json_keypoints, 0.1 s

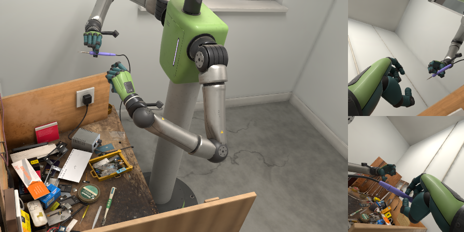R 419 -55 354, 23 82 -52, 8 52 85, 1, tips 17 34 106, 19 56 108, 6 45 63, -10 43 56, -22 42 51. L 415 155 388, 36 -88 -32, 0 35 -94, 23, tips 16 -20 106, 17 -73 107, 6 -44 75, -10 -40 67, -21 -39 60. Camera 766 1230 1128, -41 -68 -61, -90 39 17
{"right": {"points": [391.2, -153.2, 417.0, 418.5, -60.1, 345.5, 420.2, -49.3, 363.4], "thumb": [16.8, 34.3, 106.1], "index": [18.6, 55.9, 107.5], "middle": [6.5, 44.8, 62.7], "ring": [-10.1, 42.8, 56.2], "little": [-22.0, 41.8, 50.8]}, "left": {"points": [372.5, 260.4, 427.1, 415.3, 162.8, 367.8, 415.1, 147.7, 408.4], "thumb": [16.4, -20.1, 106.1], "index": [16.6, -73.2, 107.3], "middle": [6.1, -43.6, 74.8], "ring": [-9.9, -40.4, 66.7], "little": [-21.4, -38.8, 59.9]}}

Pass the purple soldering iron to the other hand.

{"right": {"points": [414.4, -107.8, 422.7, 440.0, -12.1, 354.2, 441.2, -2.2, 371.5], "thumb": [18.2, 41.3, 102.9], "index": [19.8, 48.2, 103.5], "middle": [6.5, 44.8, 62.6], "ring": [-10.3, 43.1, 56.7], "little": [-21.6, 41.9, 50.9]}, "left": {"points": [387.9, 220.6, 446.1, 429.9, 126.6, 380.7, 425.5, 107.6, 419.6], "thumb": [16.5, -19.9, 106.1], "index": [16.8, -73.4, 107.1], "middle": [6.1, -43.6, 74.9], "little": [-21.2, -38.8, 60.1]}}
